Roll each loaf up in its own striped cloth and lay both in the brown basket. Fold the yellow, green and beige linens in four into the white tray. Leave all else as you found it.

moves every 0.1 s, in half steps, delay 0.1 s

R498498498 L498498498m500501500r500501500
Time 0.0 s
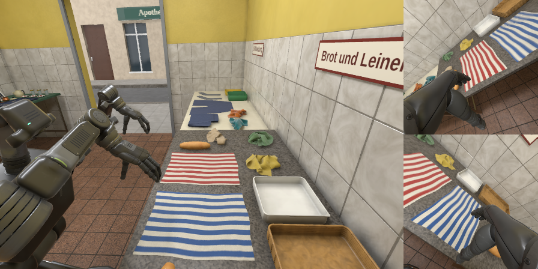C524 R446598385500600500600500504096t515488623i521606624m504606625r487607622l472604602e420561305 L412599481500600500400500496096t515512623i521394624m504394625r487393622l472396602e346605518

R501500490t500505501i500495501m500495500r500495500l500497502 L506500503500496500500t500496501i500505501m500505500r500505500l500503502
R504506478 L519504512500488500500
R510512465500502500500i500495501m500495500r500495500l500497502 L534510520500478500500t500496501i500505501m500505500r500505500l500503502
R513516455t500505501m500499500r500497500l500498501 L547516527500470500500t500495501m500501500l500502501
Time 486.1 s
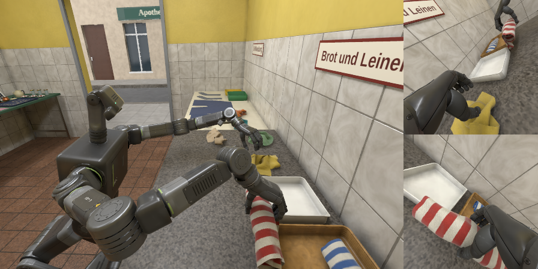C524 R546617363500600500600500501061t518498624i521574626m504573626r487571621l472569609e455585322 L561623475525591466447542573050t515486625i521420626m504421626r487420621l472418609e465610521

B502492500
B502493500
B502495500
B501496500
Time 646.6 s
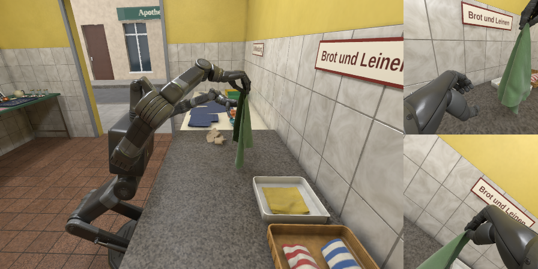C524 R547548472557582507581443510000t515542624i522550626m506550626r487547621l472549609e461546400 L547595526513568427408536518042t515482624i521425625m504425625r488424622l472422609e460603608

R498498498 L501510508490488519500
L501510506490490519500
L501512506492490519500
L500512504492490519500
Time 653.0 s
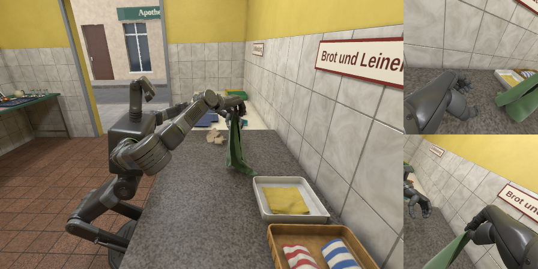C524 R536574466545582536564442551000t514542624i521549625m506550626r487547621l472549609e459572371 L546614524503561420400509502042t515482624i521425625m504425625r488424622l472422609e459607609

R468512498500496500500 L498504498
R476506497 L498502498
R486504498
hold
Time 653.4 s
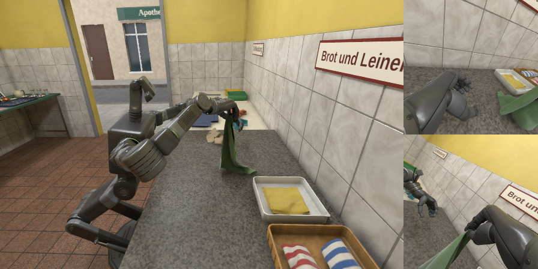C524 R530577466544582537562442553000t514542624i521549625m506550626r487547621l472549609e457574369 L546616523503561421400509502042t515482624i521425625m504425625r488424622l472422609e459608609

R498498500
hold
hold
hold
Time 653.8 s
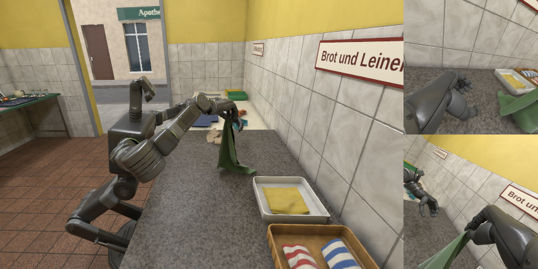C524 R530577466544582537562442553000t514542624i521549625m506550626r487547621l472549609e457574369 L546616523503561421400509502042t515482624i521425625m504425625r488424622l472422609e459608609

L496498502
hold
L498498502
hold
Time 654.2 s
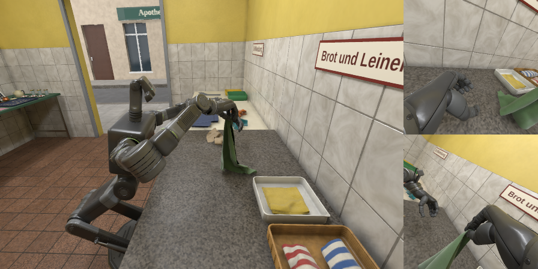C524 R530577466544582537562442553000t514542624i521549625m506550626r487547621l472549609e457574369 L546616524504561421400509502042t515482624i521425625m504425625r488424622l472422609e459608610

hold
hold
hold
hold
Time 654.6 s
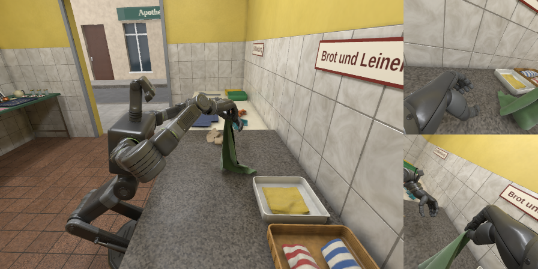C524 R530577466544582537562442553000t514542624i521549625m506550626r487547621l472549609e457574369 L546616524503561421400509502042t515482624i521425625m504425625r488424622l472422609e459608609

hold
hold
hold
hold
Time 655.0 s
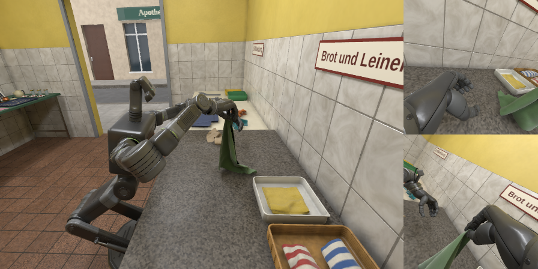C524 R530577466544582537562442553000t514542624i521549625m506550626r487547621l472549609e457574369 L546616524503561421400509502042t515482624i521425625m504425625r488424622l472422609e459608609

hold
hold
hold
hold
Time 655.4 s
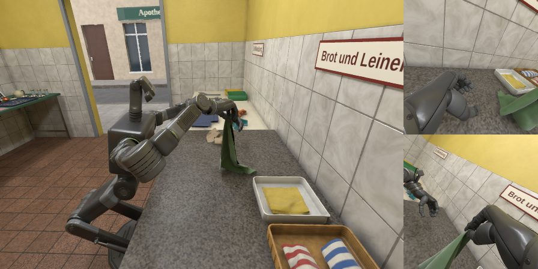C524 R530577466544582537562442553000t514542624i521549625m506550626r487547621l472549609e457574369 L546616524503561421400509502042t515482624i521425625m504425625r488424622l472422609e459608609

hold
hold
hold
hold
hold
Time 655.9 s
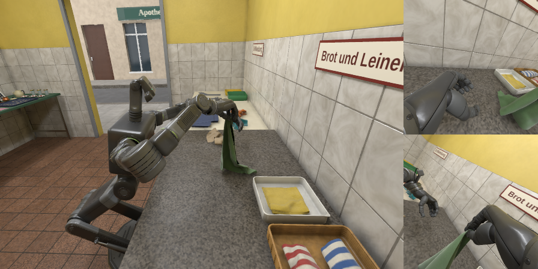C524 R530577466544582537562442553000t514542624i521549625m506550626r487547621l472549609e457574369 L546616524503561421400509502042t515482624i521425625m504425625r488424622l472422609e459608609

hold
hold
hold
hold
